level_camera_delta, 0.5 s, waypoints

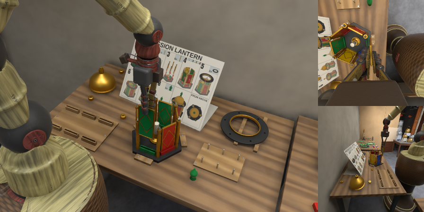R -13 680 786, 0 100 -1, -43 -1 -90, 5. Base. Camera 929, 3 65 76, 100 -4 0

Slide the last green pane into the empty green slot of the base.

R501571504500500499496 B500500500
